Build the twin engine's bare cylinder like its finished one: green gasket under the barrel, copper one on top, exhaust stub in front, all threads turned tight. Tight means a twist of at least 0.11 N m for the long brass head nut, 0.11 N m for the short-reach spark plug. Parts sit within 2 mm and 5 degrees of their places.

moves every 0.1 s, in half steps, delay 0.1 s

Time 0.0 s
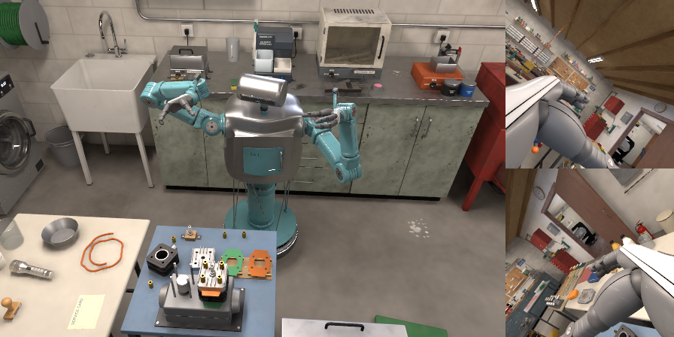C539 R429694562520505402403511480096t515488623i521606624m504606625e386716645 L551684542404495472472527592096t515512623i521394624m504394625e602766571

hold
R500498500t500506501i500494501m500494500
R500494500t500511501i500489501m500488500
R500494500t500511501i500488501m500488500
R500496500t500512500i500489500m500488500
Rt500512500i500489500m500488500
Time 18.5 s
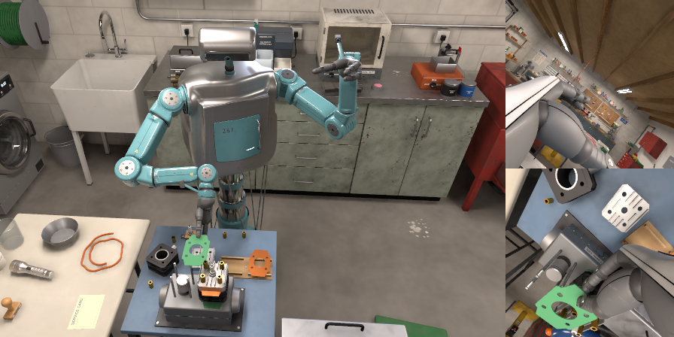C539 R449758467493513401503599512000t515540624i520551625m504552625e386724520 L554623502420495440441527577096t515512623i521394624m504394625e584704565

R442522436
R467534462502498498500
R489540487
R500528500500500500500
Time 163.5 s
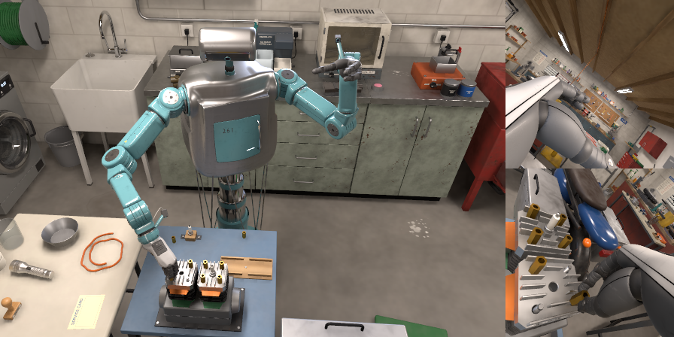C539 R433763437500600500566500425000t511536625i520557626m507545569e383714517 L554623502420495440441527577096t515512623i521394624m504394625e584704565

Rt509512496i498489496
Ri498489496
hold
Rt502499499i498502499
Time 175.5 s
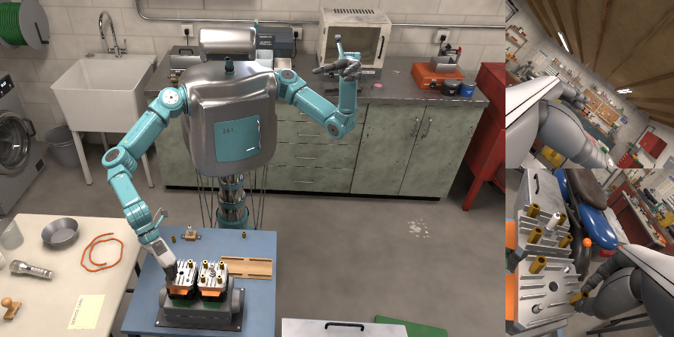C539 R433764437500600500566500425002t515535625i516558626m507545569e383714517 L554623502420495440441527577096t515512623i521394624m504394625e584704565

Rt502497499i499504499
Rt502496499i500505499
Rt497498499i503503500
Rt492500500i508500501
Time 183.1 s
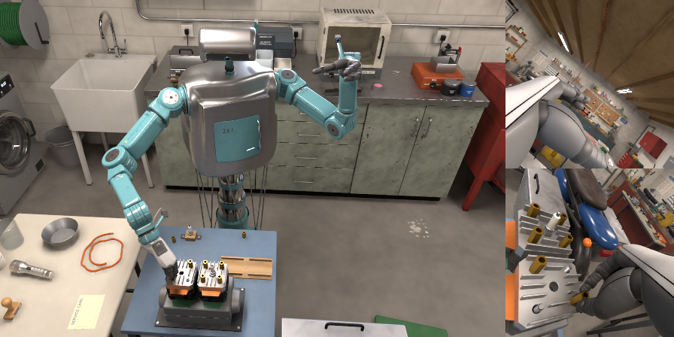C539 R433764437500600500566500425002t514535625i518558626m507545569e383715517 L554623502420495440441527577096t515512623i521394624m504394625e584704565

Ri500489496
Rt502499499i498502499
Rt502496499i498505499
Rt500497500i500504500
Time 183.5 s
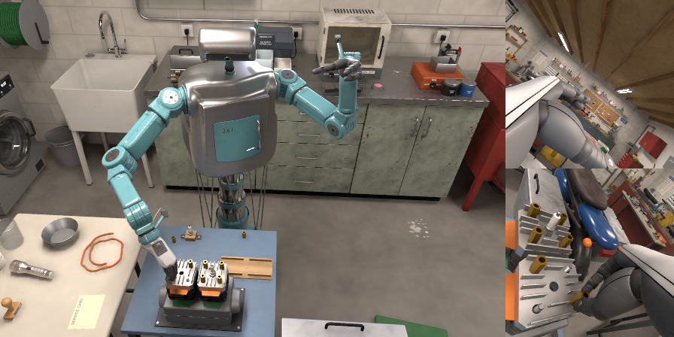C539 R433764437500600500566500425005t517533625i516561625m507545569e383715517 L554623502420495440441527577096t515512623i521394624m504394625e584704565

Rt495498500i505502500
Rt490502500i509499500
Rt489505500i511496500
Rt492506500i507494500
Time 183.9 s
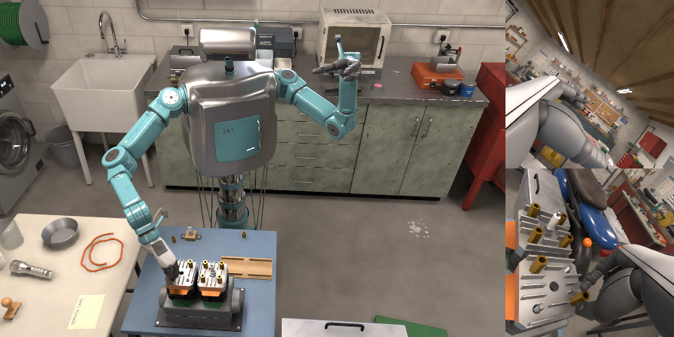C539 R433764437500600500566500425005t507533625i525561625m507545569e383715517 L554623502420495440441527577096t515512623i521394624m504394625e584704565

Rt499508499i501493499
Rt506510499i496490498
Rt510511498i495489497
Rt510507499i496492498
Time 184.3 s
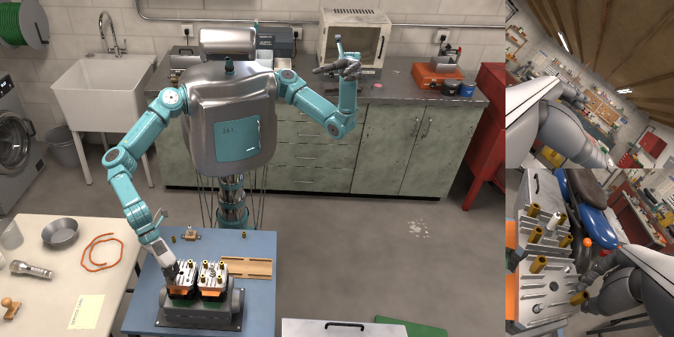C539 R433764437500600500566500425000t507539625i525555625m507545569e383715517 L554623502420495440441527577096t515512623i521394624m504394625e584704565

Rt510507499
Rt510507498i496492497
Ri496492496
Rt510509497i496491496
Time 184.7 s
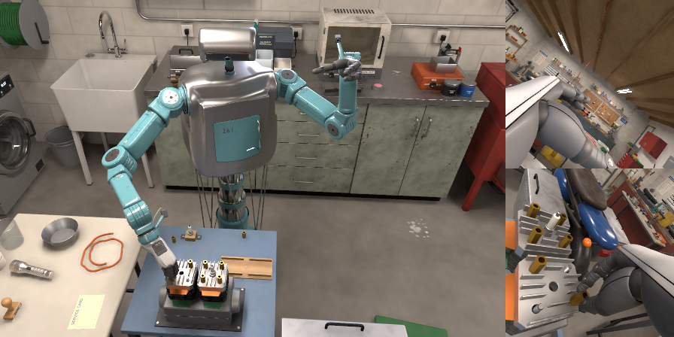C539 R433764437500600500566500425000t509537625i522556626m507545569e383715517 L554623502420495440441527577096t515512623i521394624m504394625e584704565

Rt509511496i496491496
Rt509512496i497490496
Ri498489496
Rt507513496
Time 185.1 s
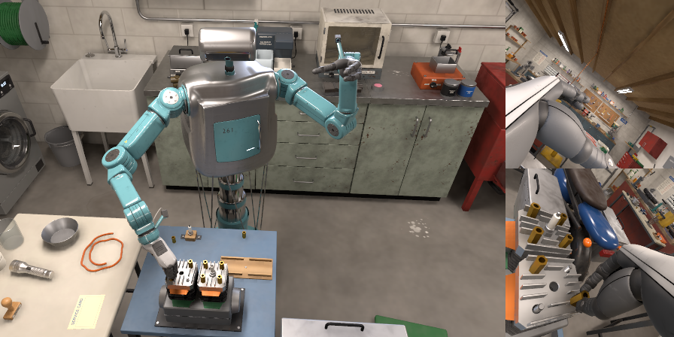C539 R433764437500600500566500425002t513535625i517558626m507545569e383715517 L554623502420495440441527577096t515512623i521394624m504394625e584704565

Rt503500500i498501500
Rt503497500i499504500
Rt502496499i499505499
Rt498498499i503503499
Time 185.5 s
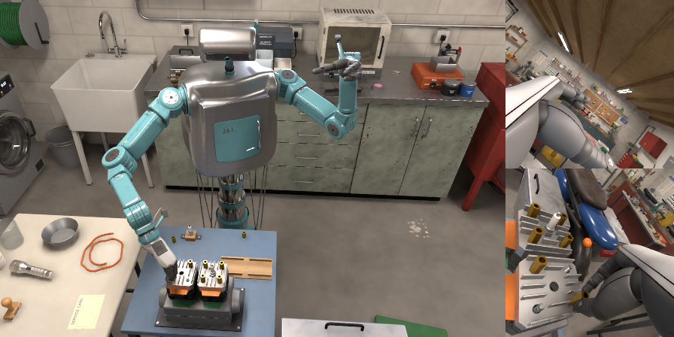C539 R433764437500600500566500425006t517532625i516562625m507545569e383715517 L554623502420495440441527577096t515512623i521394624m504394625e584704565

Rt492500500i508500500
Rt489504500i511496500
Rt489506500i509495500
Rt496507500i503494500
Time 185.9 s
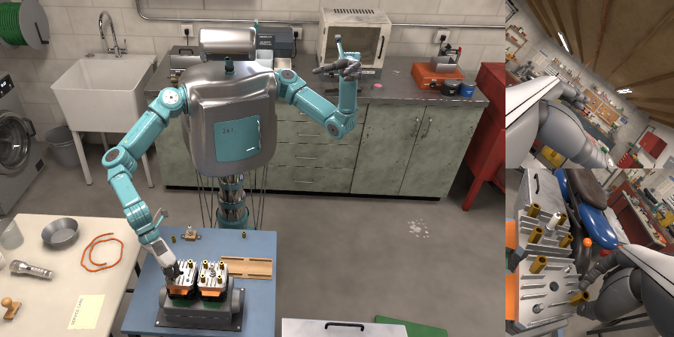C539 R433764437500600500566500425003t506534625i527560625m507545569e383715517 L554623502420495440441527577096t515512623i521394624m504394625e584704565

Rt504509499i498491499
Rt509511498i494488497
Rt510507499i495492498
Rt510506499i496493497
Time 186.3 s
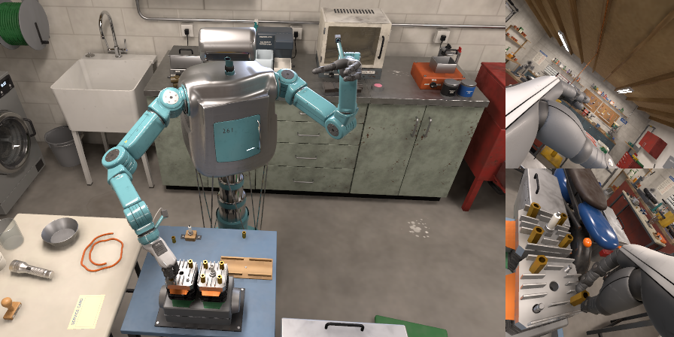C539 R433764437500600500566500425000t507539625i524555626m507545569e383715517 L554623502420495440441527577096t515512623i521394624m504394625e584704565

hold
R500502500t509509497i497492496
Rt509510497i496491496
Rt509510496
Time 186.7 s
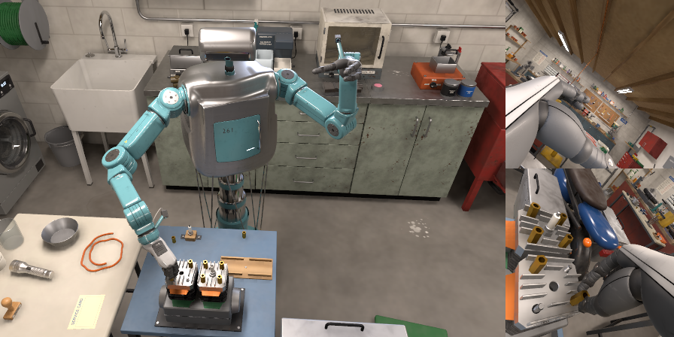C539 R433764437500600500566500425000t510537625i522557626m507545569e383715517 L554623502420495440441527577096t515512623i521394624m504394625e584704565

Rt510511496i497490496
Ri498489496
Rt508513496i498489496
Rt504501500i498501500
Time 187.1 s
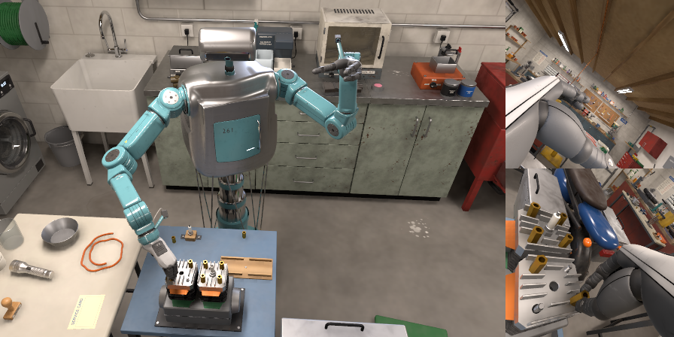C539 R433764437500600500566500425002t515535625i517558626m507545569e383715517 L554623502420495440441527577096t515512623i521394624m504394625e584704565

Rt503498500i499503500
Rt501496500i499504500
Rt499497499i501503499
Rt494499500i506501500
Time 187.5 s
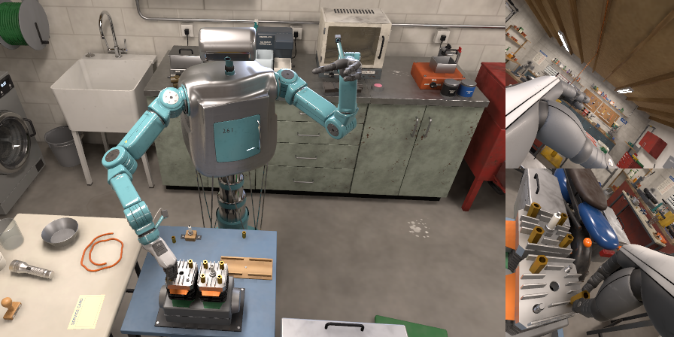C539 R433764437500600500566500425007t517531625i516562625m507545569e383715517 L554623502420495440441527577096t515512623i521394624m504394625e584704565

Rt489503500i510498500
Rt488506500i510495500
Rt494507499i506494499
Rt502508499i500493499
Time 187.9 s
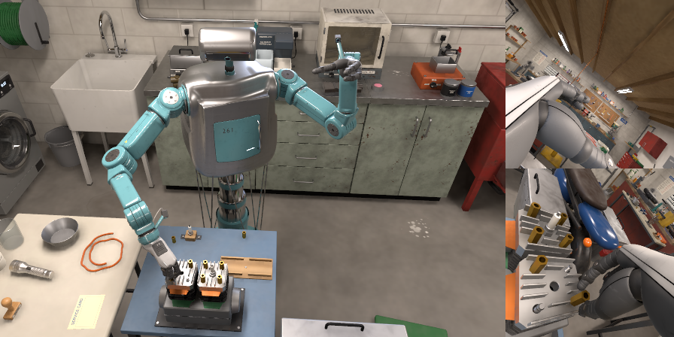C539 R433764437500600500566500425001t504536625i527558625m507545569e383715517 L554623502420495440441527577096t515512623i521394624m504394625e584704565

Rt508510499i496490498
Rt509511498i494489497
Rt510507499i496492498
hold
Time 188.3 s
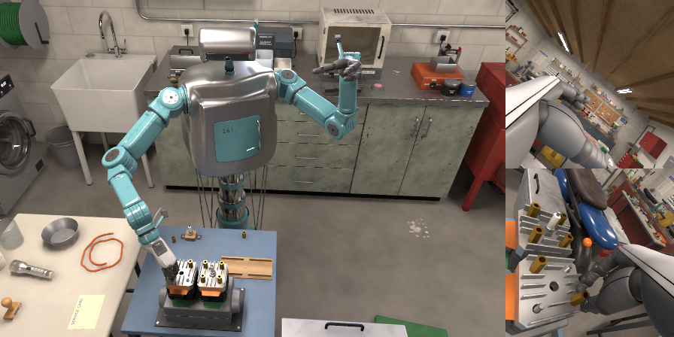C539 R433764437500600500566500425000t507539625i524555626m507545569e383715517 L554623502420495440441527577096t515512623i521394624m504394625e584704565

Rt510508498i497492497
Ri496492496
Rt509510496i495491495
Rt510511496
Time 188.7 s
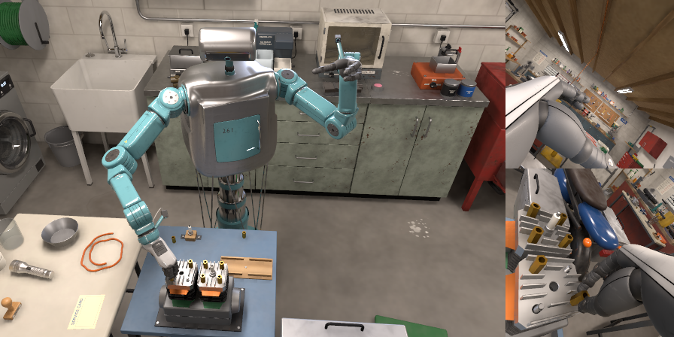C539 R433764437500600500566500425000t510536625i521557626m507545569e383715517 L554623502420495440441527577096t515512623i521394624m504394625e584704565

Ri497490496
Ri498489496
Rt507513496
Rt503499499i498502500
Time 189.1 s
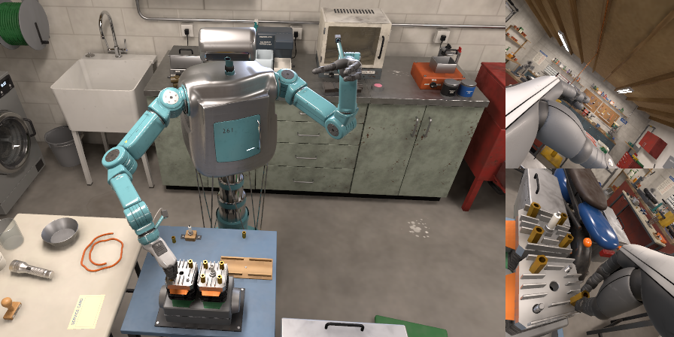C539 R433764437500600500566500425002t515535625i516559625m507545569e383715517 L554623502420495440441527577096t515512623i521394624m504394625e584704565

Rt502496499i499505500
Ri500504500
Rt496498500i504502500
Rt491501500i509499500
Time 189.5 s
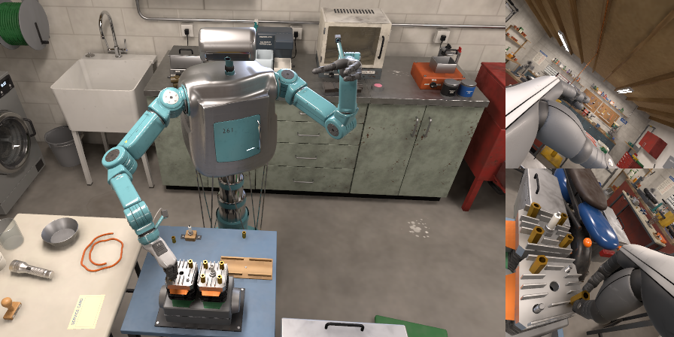C539 R433764437500600500566500425008t516531624i517563625m507545569e383715517 L554623502420495440441527577096t515512623i521394624m504394625e584704565

Rt488505500i511496500
Rt491506500i508495500
Rt498507500i502493499
Rt506510499i497490498
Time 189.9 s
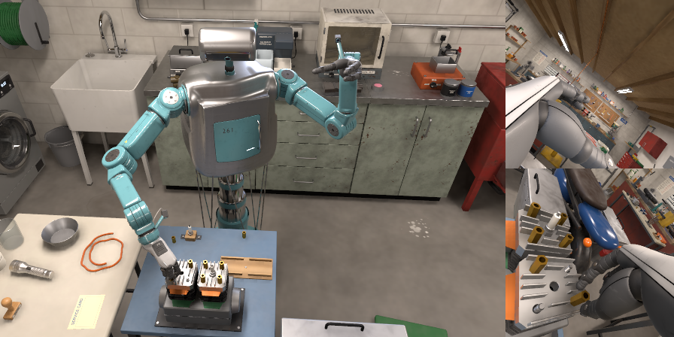C539 R433764437500600500566500425000t504537625i527557625m507545569e383715517 L554623502420495440441527577096t515512623i521394624m504394625e584704565

Rt509512498i494489496
Rt510507499i495492498
hold
Rt510508498i497493497
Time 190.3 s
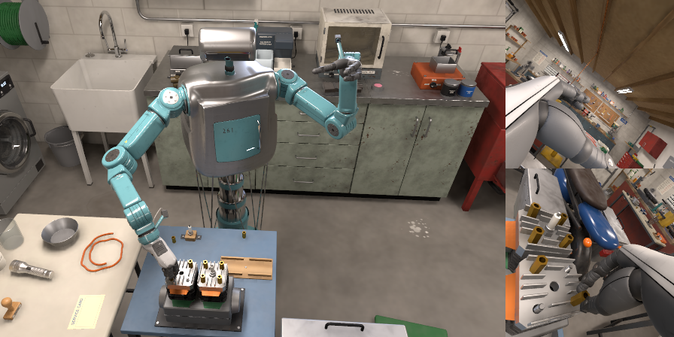C539 R433764437500600500566500425000t508538625i523556626m507545569e383715517 L554623502420495440441527577096t515512623i521394624m504394625e584704565

Ri497492496
Rt510510497i497491496
Rt510511496i497490496
Ri496490496
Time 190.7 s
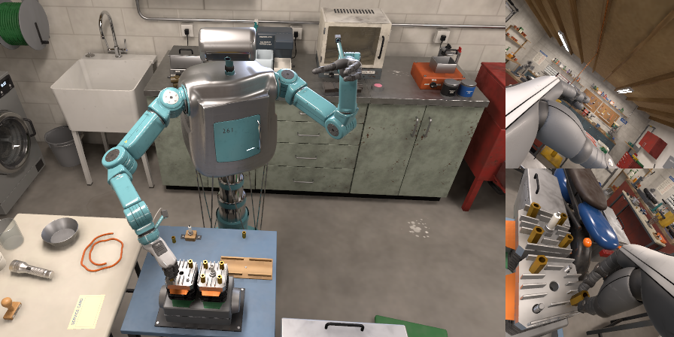C539 R433764437500600500566500425000t511536625i521558626m507545569e383715517 L554623502420495440441527577096t515512623i521394624m504394625e584704565

Rt509512496i497489496
hold
Rt503500500i499501500
Rt502497499i499504499
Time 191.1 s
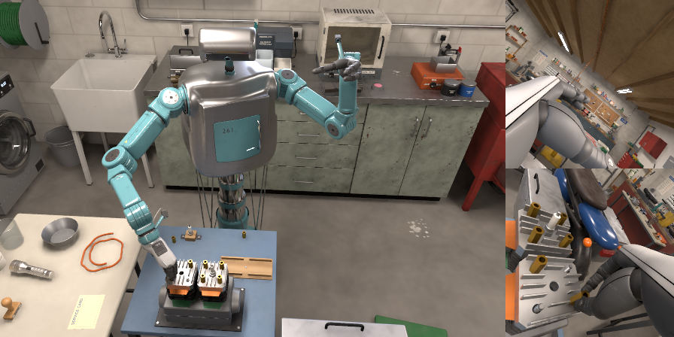C539 R433764437500600500566500425003t516534625i516559626m507545569e383715517 L554623502420495440441527577096t515512623i521394624m504394625e584704565

Rt501496499i499504499
Rt498498500i502503500
Rt493500500i507501500
Rt489503500i511497500
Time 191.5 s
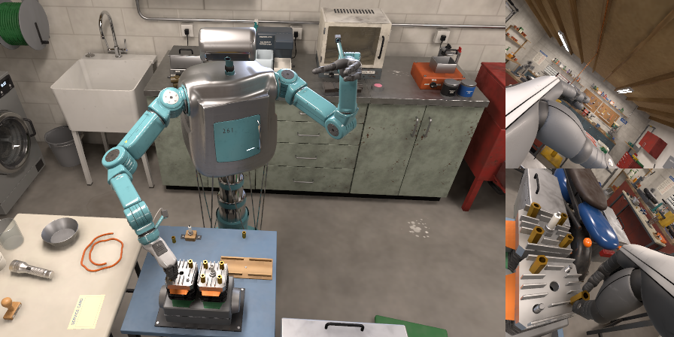C539 R433764437500600500566500425008t514531625i519563625m507545569e383715517 L554623502420495440441527577096t515512623i521394624m504394625e584704565

Rt489506500i510495500
Rt495507500i505494500
Rt502509499i498492499
Rt508511498i494489497
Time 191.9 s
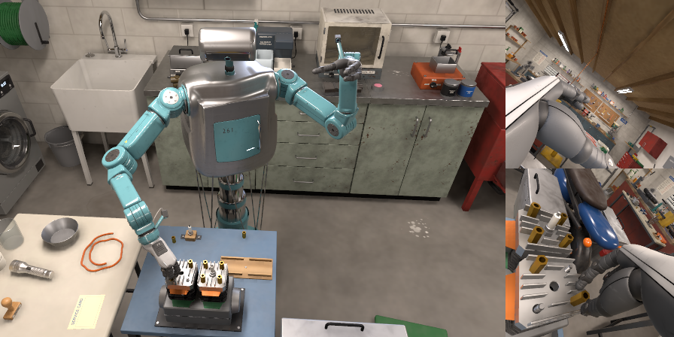C539 R433764437500600500566500425000t505538625i527556625m507545569e383715517 L554623502420495440441527577096t515512623i521394624m504394625e584704565

Rt509511498i494489497
Rt510506499i496493498
Ri497493497
Rt510508498
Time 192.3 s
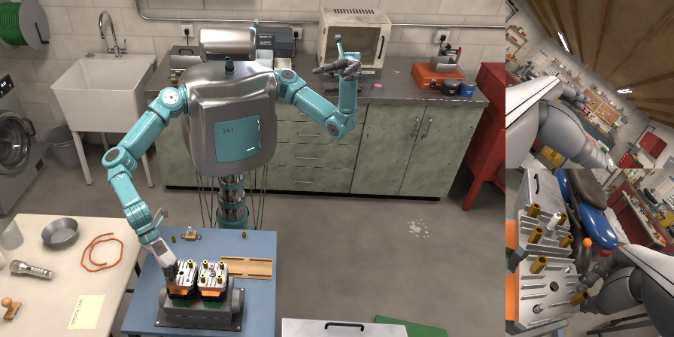C539 R433764437500600500566500425000t508538625i523556626m507545569e383715517 L554623502420495440441527577096t515512623i521394624m504394625e584704565

R500502500t510509497i497491496
Rt510510496i496491496
Ri496490496
Rt509512496
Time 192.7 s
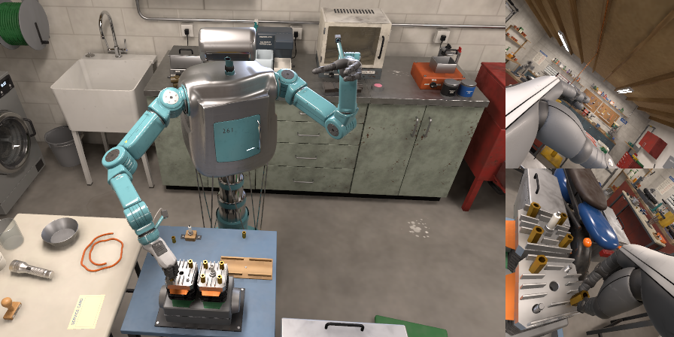C539 R433764437500600500566500425001t512535625i519558626m507545569e383715517 L554623502420495440441527577096t515512623i521394624m504394625e584704565

Ri499489496
hold
Rt503499500i498503500
Rt503496500i498505500
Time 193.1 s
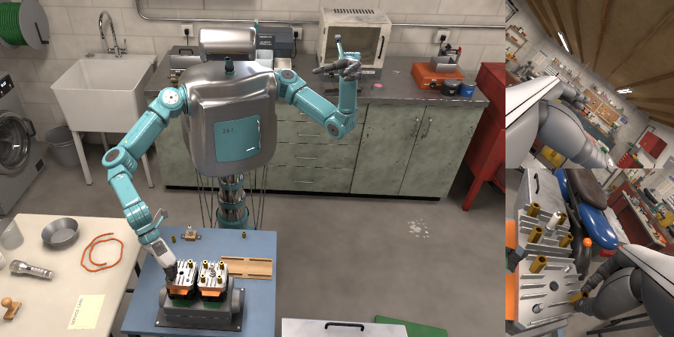C539 R433764437500600500566500425003t515534625i517559626m507545569e383715517 L554623502420495440441527577096t515512623i521394624m504394625e584704565

Rt501497499i500504499
Rt495498500i505502500
Rt490502500i509499500
Rt488505500i510496500
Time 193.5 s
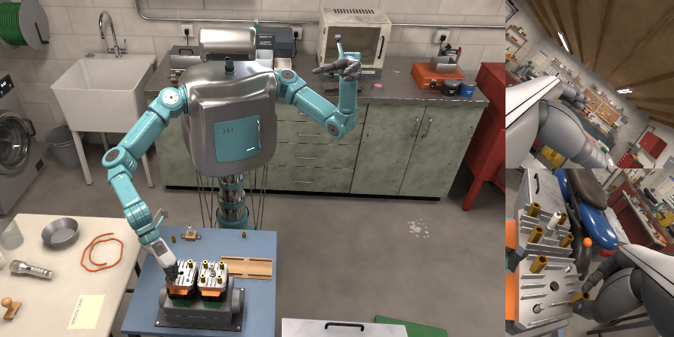C539 R433764437500600500566500425008t512531625i521563625m507545569e383715517 L554623502420495440441527577096t515512623i521394624m504394625e584704565

Rt492507500i507494500
Rt499508499i501493499
Rt507510499i496490498
Rt510511498i495489497
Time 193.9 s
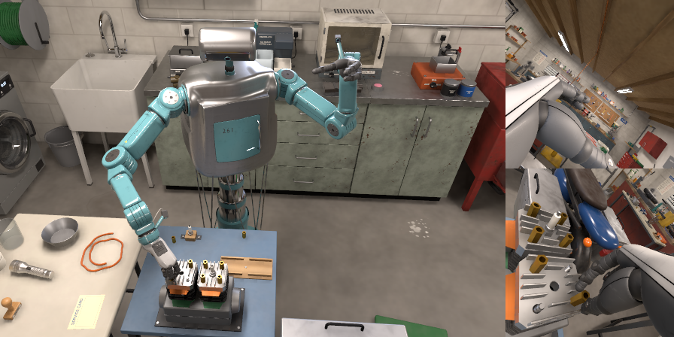C539 R433764437500600500566500425000t506539625i526555625m507545569e383715517 L554623502420495440441527577096t515512623i521394624m504394625e584704565

Rt510507499i496492498
Rt510507498
Rt510507498i496492497
Rt510508497i496492496
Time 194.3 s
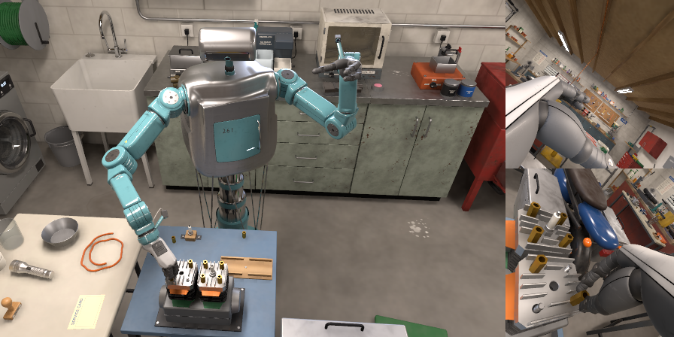C539 R433764437500600500566500425000t509538625i524556626m507545569e383715517 L554623502420495440441527577096t515512623i521394624m504394625e584704565

Rt510510497i496491496
Ri496491495
Rt509512496i497490496
Ri498489496
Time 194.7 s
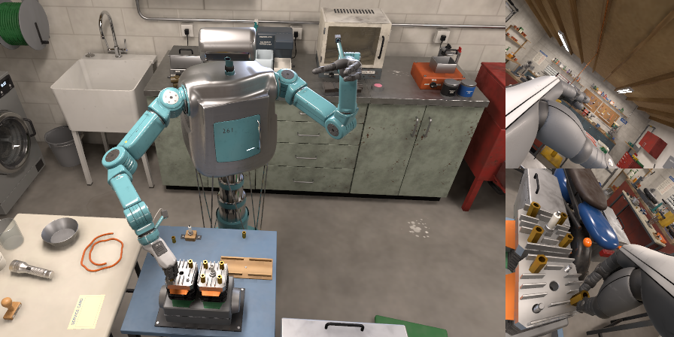C539 R433764437500600500566500425001t513535625i518558625m507545569e383715517 L554623502420495440441527577096t515512623i521394624m504394625e584704565

hold
Rt503500500i498501500
Rt503497500i499504500
Rt502496499i499504499
